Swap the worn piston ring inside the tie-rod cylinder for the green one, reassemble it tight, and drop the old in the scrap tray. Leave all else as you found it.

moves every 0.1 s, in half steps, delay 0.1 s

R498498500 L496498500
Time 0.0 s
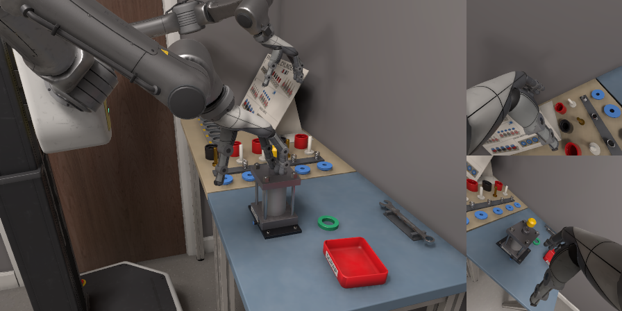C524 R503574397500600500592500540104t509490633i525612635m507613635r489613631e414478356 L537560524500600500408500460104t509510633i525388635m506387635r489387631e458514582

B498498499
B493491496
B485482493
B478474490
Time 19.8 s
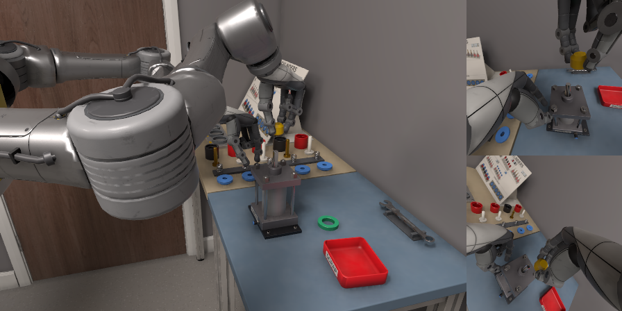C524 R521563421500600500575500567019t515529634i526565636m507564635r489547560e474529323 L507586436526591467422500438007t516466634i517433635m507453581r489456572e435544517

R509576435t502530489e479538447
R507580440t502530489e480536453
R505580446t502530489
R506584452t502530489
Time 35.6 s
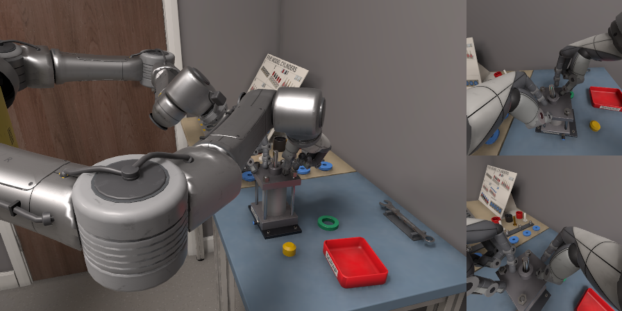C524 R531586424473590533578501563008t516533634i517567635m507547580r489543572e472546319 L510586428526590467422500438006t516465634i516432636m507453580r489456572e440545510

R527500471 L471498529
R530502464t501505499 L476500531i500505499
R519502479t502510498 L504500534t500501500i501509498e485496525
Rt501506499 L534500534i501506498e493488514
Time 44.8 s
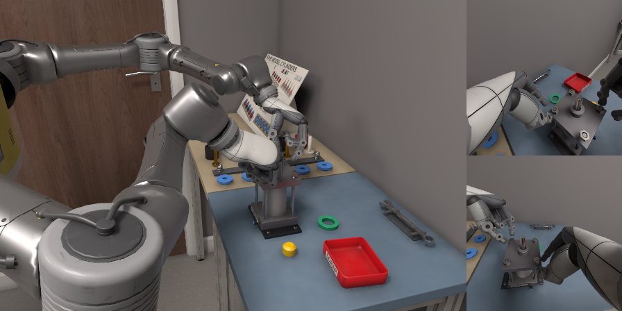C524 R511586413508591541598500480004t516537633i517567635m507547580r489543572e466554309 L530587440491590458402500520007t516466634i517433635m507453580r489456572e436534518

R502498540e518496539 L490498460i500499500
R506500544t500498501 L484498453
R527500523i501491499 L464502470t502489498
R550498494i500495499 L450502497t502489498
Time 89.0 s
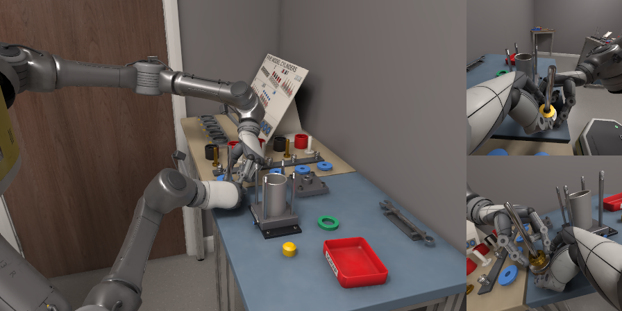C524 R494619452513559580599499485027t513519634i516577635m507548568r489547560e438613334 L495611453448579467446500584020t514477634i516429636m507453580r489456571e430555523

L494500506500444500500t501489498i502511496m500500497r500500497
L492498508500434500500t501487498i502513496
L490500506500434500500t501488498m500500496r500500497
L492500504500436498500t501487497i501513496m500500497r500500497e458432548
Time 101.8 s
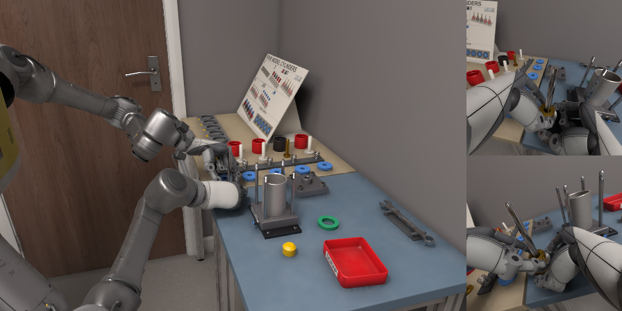C524 R494619452512559580599500485027t513519634i517577635m507548568r489547560e438613334 L493611454540579453424500435020t514475635i516427635m507451568r489453560e403586532

Rt500525494 L506500502500556500500t500502500i500498500
Rt500525494 L506500504500582500500t499506500i500494500m500501503r500501503e489404563
Rt500525494 L506498504500592500500t499504500i500494500m500501506r500502506
Rt500525494 L506494506498570500500m500501506r500503507
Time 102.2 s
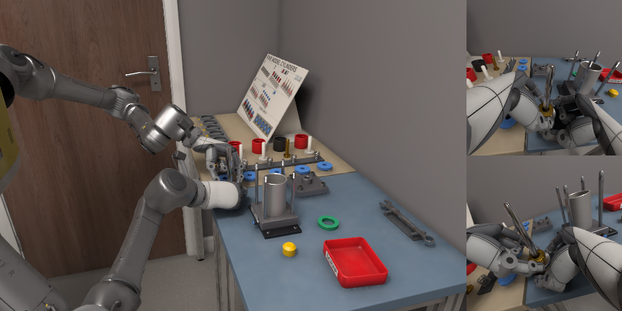C524 R494619452513559580599500485027t513519634i517577635m507548568r489547560e438613334 L494612453520579442406500467023t514477635i516425636m507451568r489453561e400575540

Rt500525494 L506492506498542500500t500499500m500500507r500502507
Rt500525494 L502494502500528500500m500500506r500501505
Rt500525494 L502496502500524500500m500500506
Rt500525494 L502498500500522500500
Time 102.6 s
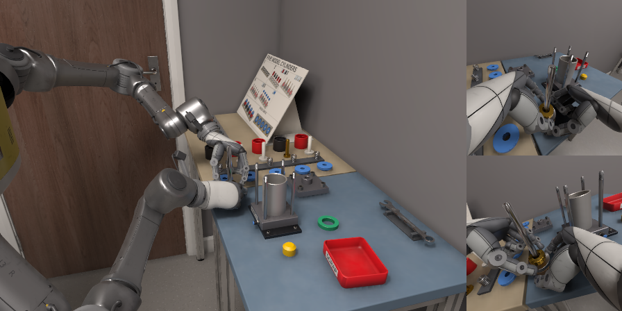C524 R494619452513559580599500485027t513519634i517577635m507548568r489547560e438613334 L494611453497579439400500505026t514479635i516420636m507453577r489456570e405556545

Rt500525494 L502498498500524500500r500500501
Rt500525494 L500498498500524500500
Rt500525494 L502496500502522500500
Rt500525494 L504498504504520500500e539442474
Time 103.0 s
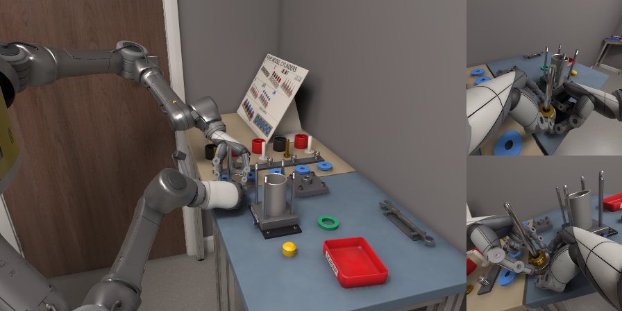C524 R494619452513559580599500485027t513519634i517577635m507548568r489547560e438613334 L494611454486578439403501523026t514479635i516420636m507453580r489456571e412541542

Rt500525494 L506498500504526500500e521504483
Rt500525494 L500498492502542502500
Rt500525494 L500496490500556502500e525586471
Rt500525494 L502496494498560502500t500499499e542572452
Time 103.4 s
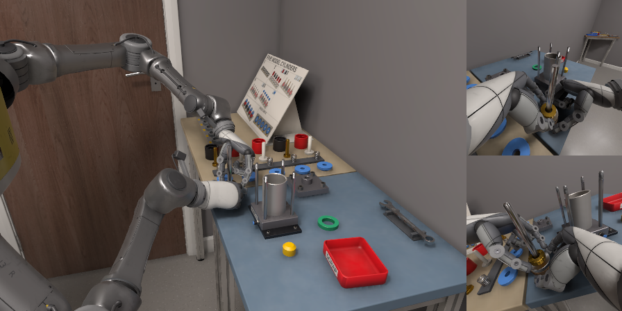C524 R494619452513559580599500485027t513519634i517577635m507548568r489547560e438613334 L495611454474580445410500543026t514479635i516420636m507453580r489456571e417540538

Rt500525494 L502496492500564502500
Rt500525494 L501498490500566500500t500498500i500502500
Rt500525494 L500498492500548500500t501496500i500505500
Rt500525494 Li500506500
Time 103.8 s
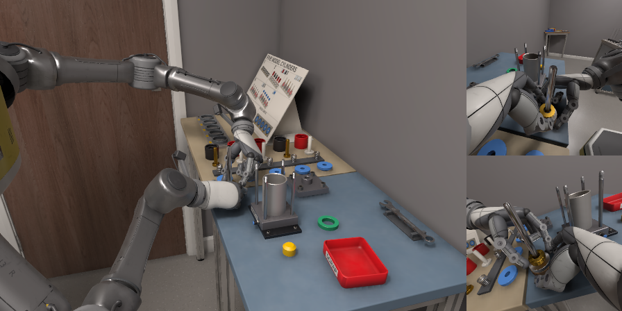C524 R494619452513559580599500485027t513519634i517577635m507548568r489547560e438613334 L495611453452579462438501579025t514478634i516420636m507453580r489456571e427552526

Rt500526495 L496498500502506502500t500501500i500506500
Rt500526495 Li500506500
Rt500525495 Li500506500
Rt500525494 Li500506500
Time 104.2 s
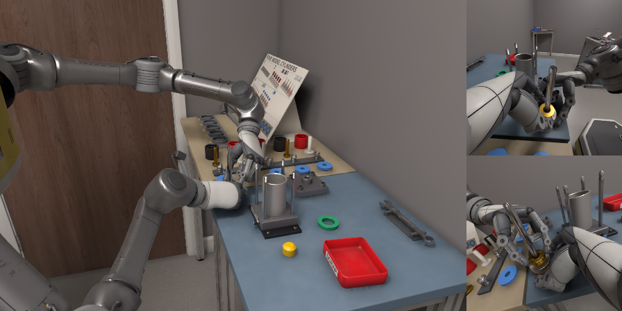C524 R494619452513559580599500485027t513519634i517577635m507548568r489547560e438613334 L495611453448579467446500584021t514477634i516427636m507453580r489456571e430553523

Rt500526494 L498500502500476500500t500497500i500503499
Rt500526494 L494500506500446500500t501492499i501506498m500500498r500500498e451478565
Rt500526494 L491498510500434498500t501487498i502510497m500500496r500500497
Rt500526494 L490498508500434498500t501486497i502512496r500500497
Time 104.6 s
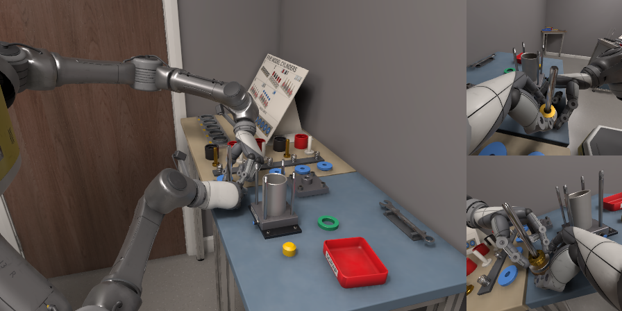C524 R494619452512558580599500485027t513519634i517577635m507548568r489547560e438613334 L495611453455579458432500573019t514477634i516430635m507452580r489456571e425551529

Rt500525494 L492498504500436500500t501487497i502514496m500500497r500500497
Rt500525494 L494498502500446498500t501487497m500500497r500500497
Rt500526494 L492498500498464498500t501487497m500500497r500500497e502424500
Rt500525494e500500504 L492498498496478500500t501486497m500500497r500500497e485502513
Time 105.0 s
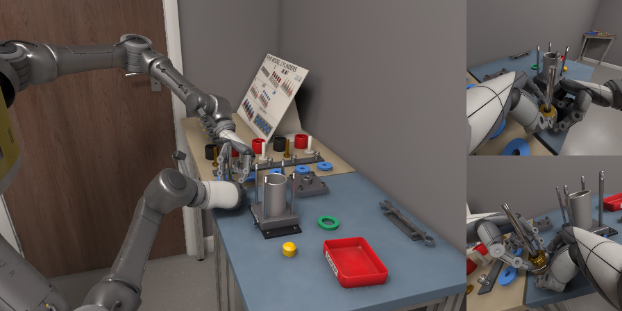C524 R494619452512559580599500485027t513519634i517577635m507548568r489547560e438613333 L495611454478580444407500536018t514476634i517431635m507452575r489456567e418535538

Rt500525494 L492498496498480500500t501487498m500500497r500499497e463572528
Rt500526494 L492496500500478498500t501487498m500500497r500499497e457590528
Rt500526495i502476493 L494498500498476498500t501487498m500500497r500499497e461582520
Rt501526495 L496498498498476500500t501487497m500500497
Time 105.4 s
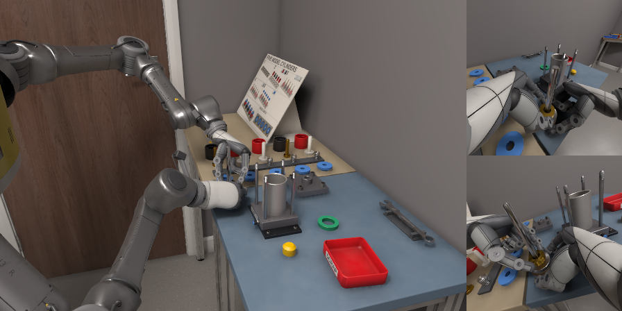C524 R494619452512559580599500485027t513519634i517576635m507548568r489547560e438613333 L494611454487579440402500521017t514475634i517430635m507452572r489456563e411542543

Rt501526495i503476493 L496498498500478500500t501487497m500499497r500499498
Rt501526494 L496498498500478498500t501487497
Rt500526494 L496498500498478498500t501488497r500498499
Rt500526494 L496498498498476500500t501487497
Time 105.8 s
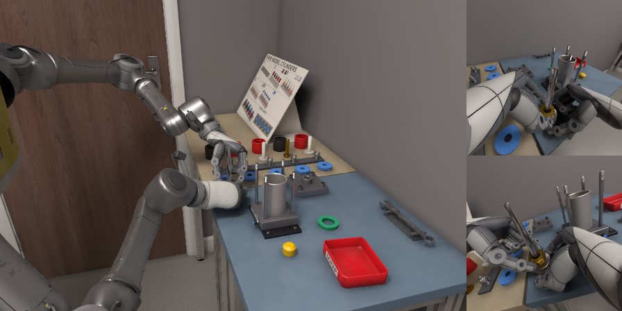C524 R494619452512559580599500485028t513519634i517576635m507548568r489547560e438613334 L494611454497579439400500504018t514475634i517430635m507451568r489454561e405555545

Rt500526494 L492500496500454500500t501487497
Rt501526494 L488500497500422500500t501487497
Rt501526494 L488498497500412500500t501487497e497616444
Rt501526494 L492498494500422498500t501489498i501511497e521586437
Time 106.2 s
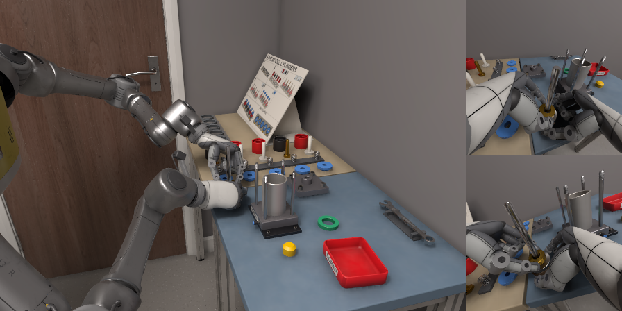C524 R494619452512559580599500485027t513519634i518576635m507548568r489547560e438613333 L494611454519579442405500469018t514475634i517430635m507451568r489453560e400574541

Rt501526494 L496498494500450498500t500496499i500505499
Rt501526494 L496496496500478500500t500499500i500499500
Rt501526494 Lt500501500
Rt501526494 Li501499500
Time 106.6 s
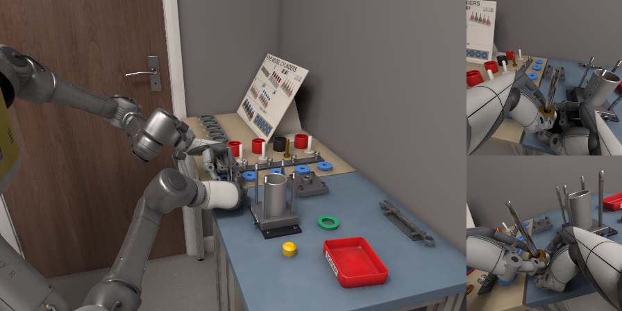C524 R494619452512558580599500485027t513519634i518576635m507548568r489547560e438613334 L493611454540578453424500435019t514476634i516430636m507451568r489453560e402586532

Rt501526494 L502500500502522502500t500501500
Rt501526494 L506502502502554502500t499502500i500498500
Rt501526494 L506502504500580502500t499505500i500494500m500501502r500501502e485408563
Rt501526494 L506498504498592500500t499503500i499493500m500501506r500503506
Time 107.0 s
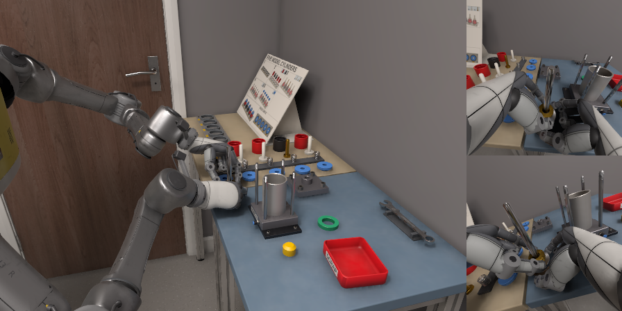C524 R494619452512558580599500485027t513519634i518576635m507548568r489547560e438613334 L494611453530579447413500450021t514477634i517428636m507451568r489453560e401581537

Rt501526494 L506492506498574498500r500503507
Rt502526494 L506492506498544498500t500499500m500500507r500502507
Rt502526494 L504494504498528500500t500498500m499500506r500501505
Rt502526494 L502496502500524500500m499501506r500500504e530432499
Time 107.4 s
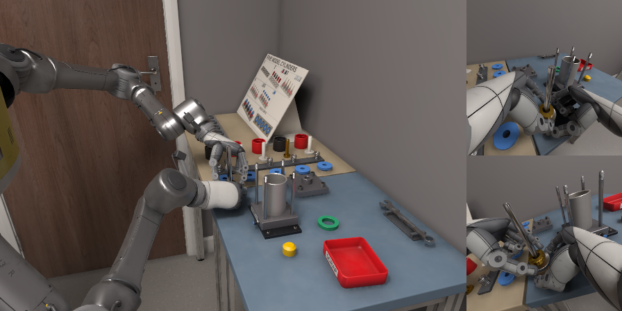C524 R494619452512559580599500485027t513519634i518576635m507548568r489547560e438613334 L494611453500579439400501500027t514480634i516421636m507452574r489456567e404560545

Rt502526494 L500498500500524500500
Rt502526494 L500498498500524502500m500500502
Rt502526494 L502498498500522502500
Rt502526494 L504498500502522500500e551410469
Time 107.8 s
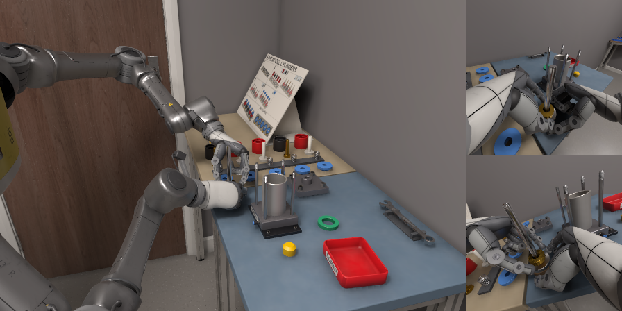C524 R494619452512559580599500485027t513519634i518577635m507548568r489547560e438613334 L494611454489578439402500518025t514478634i516420636m506453580r489456571e410545544

Rt502526494 L504498502504522500500e539446474
Rt502526494 L504496500504526500500e521502483
Rt502526494 L500498494502540500500
Rt502526494 L502496492500554500500e523586473
